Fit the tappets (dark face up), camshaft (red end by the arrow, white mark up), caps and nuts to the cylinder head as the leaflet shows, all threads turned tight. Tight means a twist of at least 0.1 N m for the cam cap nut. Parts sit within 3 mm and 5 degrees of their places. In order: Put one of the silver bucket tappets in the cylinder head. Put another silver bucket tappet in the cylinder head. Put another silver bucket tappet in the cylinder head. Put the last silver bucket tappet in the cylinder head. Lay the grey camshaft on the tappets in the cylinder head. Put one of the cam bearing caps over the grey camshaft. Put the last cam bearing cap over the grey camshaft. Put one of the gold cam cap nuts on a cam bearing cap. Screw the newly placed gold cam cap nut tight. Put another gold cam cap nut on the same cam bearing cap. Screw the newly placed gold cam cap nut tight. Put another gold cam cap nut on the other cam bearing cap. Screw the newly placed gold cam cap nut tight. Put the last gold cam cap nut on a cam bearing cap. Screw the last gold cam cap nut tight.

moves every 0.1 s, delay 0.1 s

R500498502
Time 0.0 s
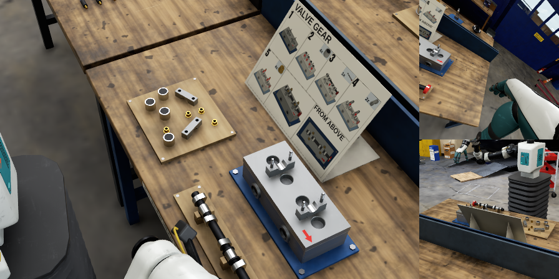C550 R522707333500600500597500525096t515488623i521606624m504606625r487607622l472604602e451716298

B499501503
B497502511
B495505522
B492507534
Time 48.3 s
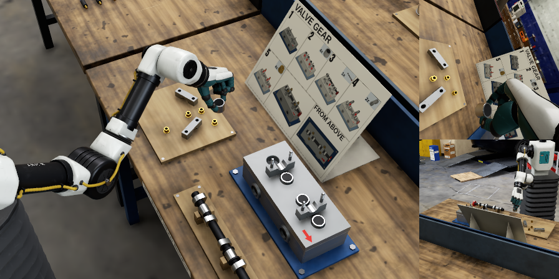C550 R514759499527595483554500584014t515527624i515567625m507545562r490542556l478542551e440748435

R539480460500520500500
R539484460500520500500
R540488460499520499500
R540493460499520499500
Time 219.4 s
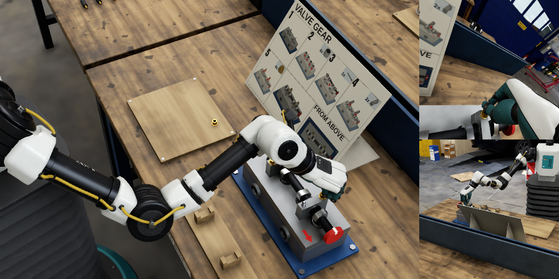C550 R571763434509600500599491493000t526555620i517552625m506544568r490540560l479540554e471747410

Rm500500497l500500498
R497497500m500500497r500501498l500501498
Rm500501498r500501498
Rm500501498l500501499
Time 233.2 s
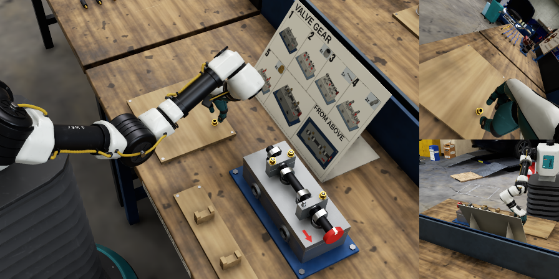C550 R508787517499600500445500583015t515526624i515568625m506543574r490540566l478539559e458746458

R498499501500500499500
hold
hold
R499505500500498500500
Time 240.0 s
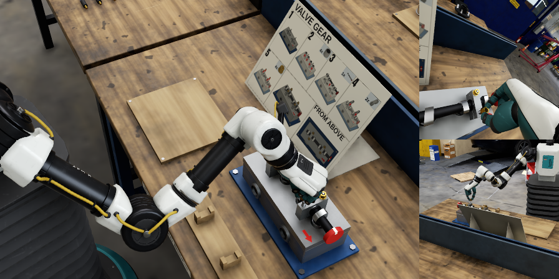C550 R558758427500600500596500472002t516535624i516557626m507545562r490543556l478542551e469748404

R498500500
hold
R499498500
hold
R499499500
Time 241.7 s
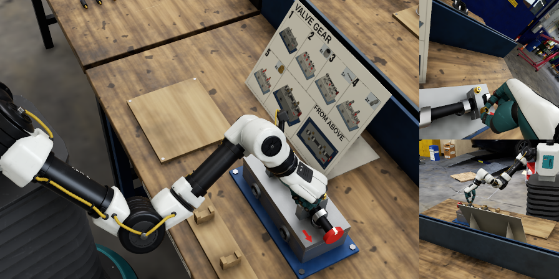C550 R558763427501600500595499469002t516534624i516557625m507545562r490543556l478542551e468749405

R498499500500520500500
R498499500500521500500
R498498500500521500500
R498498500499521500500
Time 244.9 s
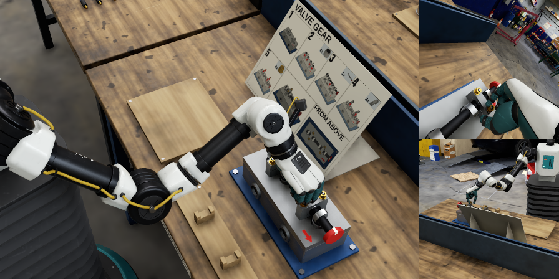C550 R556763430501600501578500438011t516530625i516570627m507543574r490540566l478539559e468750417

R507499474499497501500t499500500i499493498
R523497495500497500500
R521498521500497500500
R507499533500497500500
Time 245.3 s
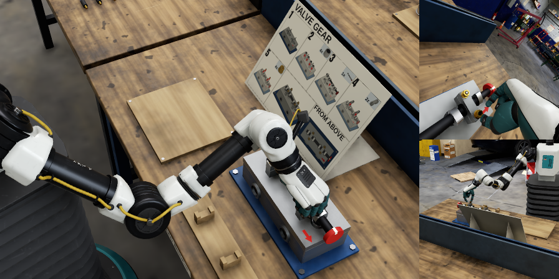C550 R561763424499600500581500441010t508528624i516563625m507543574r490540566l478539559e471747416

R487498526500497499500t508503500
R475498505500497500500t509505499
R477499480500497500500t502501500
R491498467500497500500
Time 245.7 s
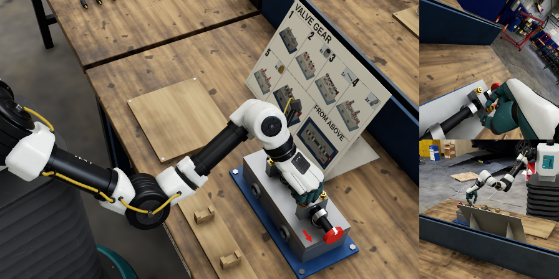C550 R556763430501600500584500445011t516531624i516570626m507543574r490540566l478539559e468750414

R509499475500497501500t499499500i499493499
R523497498500497500500t499500500
R519498523500497500500
R505498534499497500500
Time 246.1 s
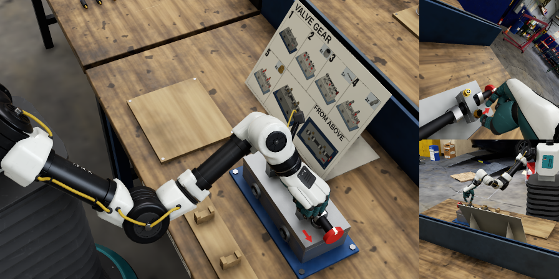C550 R561763425499600500585501448010t508528624i515563625m507543574r490540566l478539559e471747413

R485499524500496499500
R474498503500497499500t508505500
R479499478500497500500t502501500
R494497467500497500500
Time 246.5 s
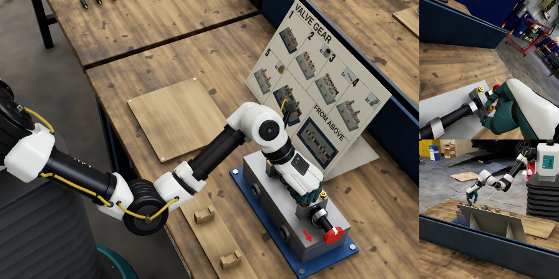C550 R556763430501600501588499453011t516531625i517569627m507543574r490540566l478539559e467751411

R511499475499498501500t499500500
R523497500501497500500
R517498525500497500500
R502498534500497500500
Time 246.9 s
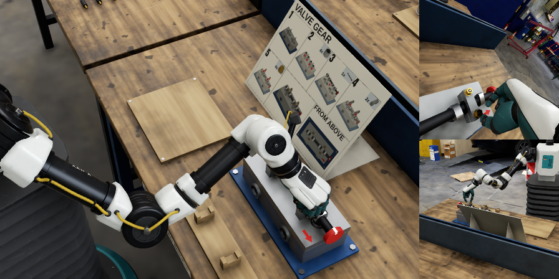C550 R561763425499600500590500456010t508529624i515563625m507543574r490540566l478539559e470748411

R483499523500496500500
R474498501500497500500t509505499
R481499477500497500500t502501500
R497498467500497500500i499499500
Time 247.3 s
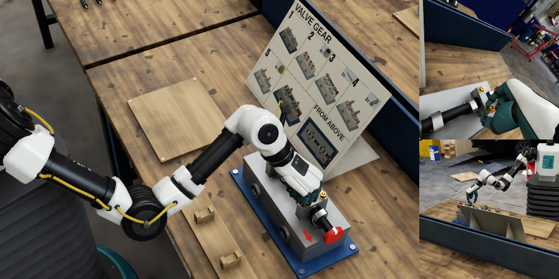C550 R555763430500600501592500461010t516531624i517569627m507543574r490540566l478539559e467751408

R513499476499497501500t499499500i499493499
R523497501500497500500i500496499
R516497526500497500500i500499500
R499498535500497500500
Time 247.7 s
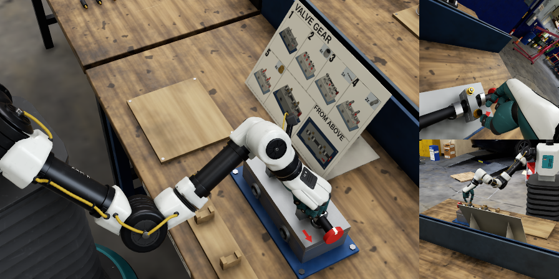C550 R561763424499600500593501463009t513529624i515562625m507543574r490540566l478539559e469748405

R481498522500497499500i500501500
R474498499500497499500t507505500
R483499475500497500500t502502500
R498498466500497500500t500501500
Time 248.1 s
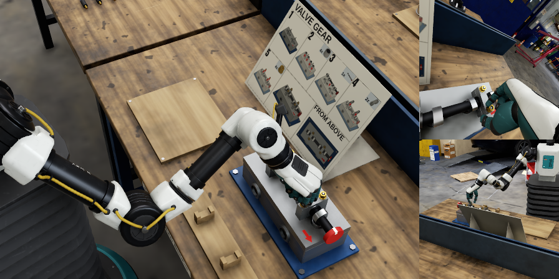C550 R555762430501600501595500469010t516531624i517568626m507543574r490540566l478539559e466751404

R502499469499499501500i499495499
R501497486i499496499
hold
hold
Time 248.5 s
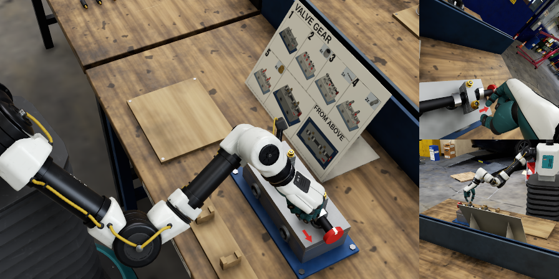C550 R556763421500600500595500470008t515531624i515563625m507543574r490540566l478539559e466748396

hold
hold
hold
R499499499
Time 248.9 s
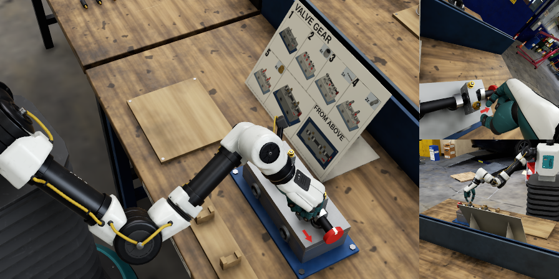C550 R556763422500600500595500470008t515531624i515563625m507543574r490540566l478539559e467748396

hold
hold
R499498500
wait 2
R511498509500499500500
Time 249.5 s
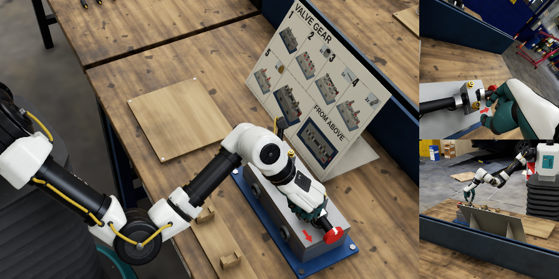C550 R556763421500600500595500470008t515531624i515563625m507543574r490540566l478539559e467748396

R521498519500498500500
R513499531500497500500
R496499532500497499500
R479499518500497499500t509503500
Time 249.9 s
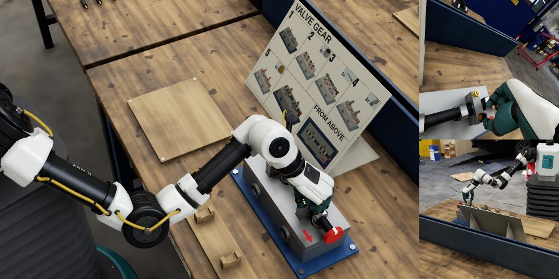C550 R561763428499600500596501472012t506526624i515563625m507543574r490540566l478539559e470747406

R474498495500497499500t508505499
R485499474500497500500t502501500
R502498468500497500500
R517499480499498501500t498499500
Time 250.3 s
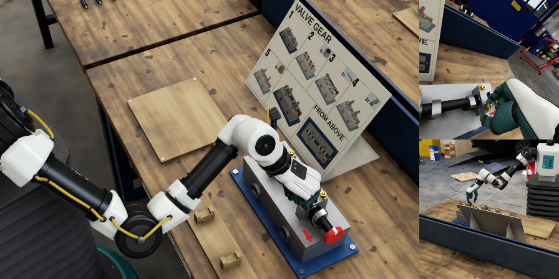C550 R556763425500600500597500477009t516531624i515566626m507543574r490540566l478539559e466749397

R523497505500497500500t499500500
R511498528500497500500
R493498534500497500500
R478498518
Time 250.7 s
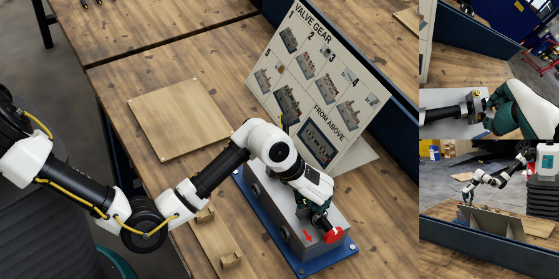C550 R560763429500600500598500480012t509526625i515563625m507543574r490540566l478539559e469748406

R475498495500498499500t508505500
R487499473500497500500t502501500
R504498468500497500500
R518499480499498501500t499500500i499495499
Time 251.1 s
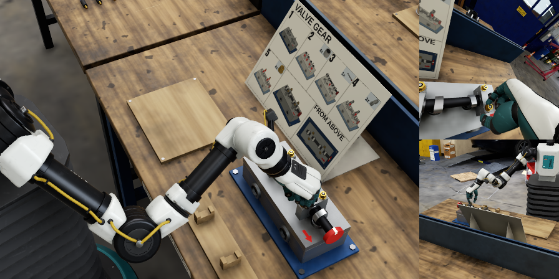C550 R556763425500600500599500484009t516531624i515566626m507543574r490540566l478539559e466748394

R522498507500498500500t499500500
R509498530500497500500
R491498534500497500500
R477498517500497499500t507502500
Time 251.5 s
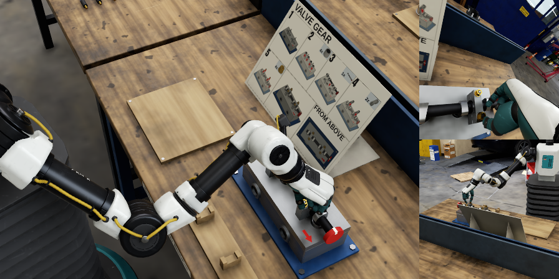C550 R561763427499600500599501487011t507527624i515563625m507543574r490540566l478539559e469747401

R475498492500498500500t508504499
R489498472500497500500t502501500
R507498468500497500500t499500500
R520499482499498501500t499500500
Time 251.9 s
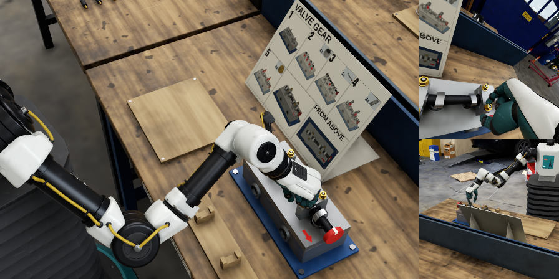C550 R557763425500600500600500492009t516530624i515566626m507543574r490540566l478539559e466746391

R521498509500498500500t499500500
R507497531500497500500
R489498534
R476498515500497499500t507502500
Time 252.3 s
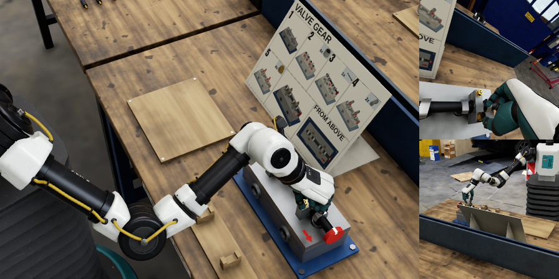C550 R560763429500600500600500495012t509527625i515563625m507543574r490540566l478539559e468748401

R476498491500497499500t508504500
R491498471500497500500t502501500
R509498469500497501500
R521499484499498501500t499500500
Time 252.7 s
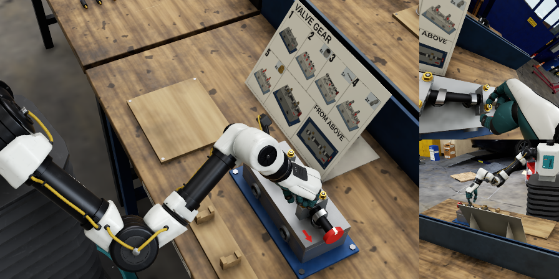C550 R557763424500600500600500499009t516530624i515566626m507543574r490540566l478539559e466745388

R521498512500498500500
R505498532500497500500
R486498533500497500500
R475498513501497499500t507502500
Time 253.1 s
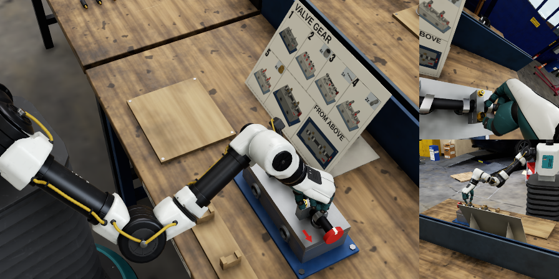C550 R561763428499600499600501502012t507527624i515563625m507543574r490540566l478539559e469746397

R476498488500498499500t507505500
R493498471500497500500t501501500
R511498471
R522499486499498501500
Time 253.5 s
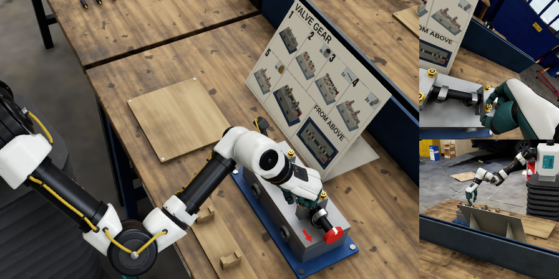C550 R557763424500600500600500507009t515530625i515566626m507543574r490540566l478539559e466743386

R520497513500497500500
R503498532500497500500
R484498531499497499500
R474498511500497499500
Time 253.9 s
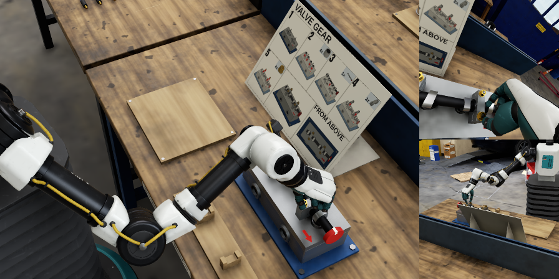C550 R559763430500600500599500510012t510526625i515563625m507543574r490540566l478539559e468746396

R477498486500498499500t507505499
R495498470500498500500t502502500
R513498472500497501500
R523499488499498501500t499500500
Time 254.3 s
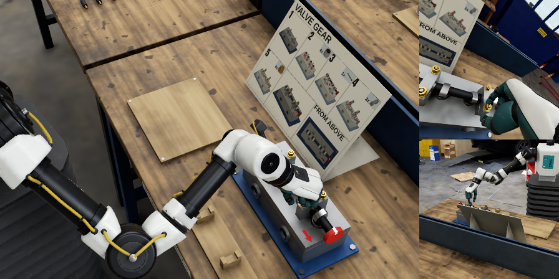C550 R557763424500600500599500514009t516531625i515566626m507543574r490540566l478539559e466742384

R519498515500497500500
R500498532500497500500
R482498530500497500500
R474498509t507502500
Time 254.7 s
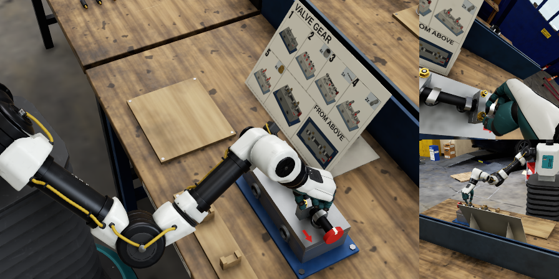C550 R559763430499600500598501518012t510527625i515563625m507543574r490540566l478539559e468745394

R478498485500498499500t507504500
R497498470500497500500t502501500
R514498472500497500500t500501500
R514499486500499496500t499500500i499495499
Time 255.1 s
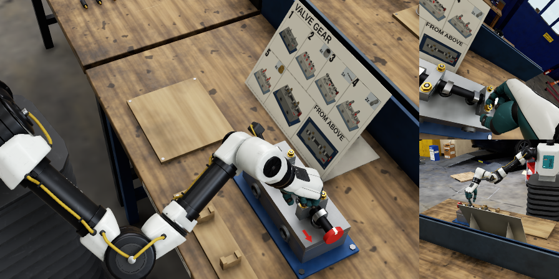C550 R557763425500600500598500522009t516530624i515566626m507543574r490540566l478539559e466740382

R502498510502500491500i500496499
R494498517501500492500i500499500
R495497511
R498498503500500499500
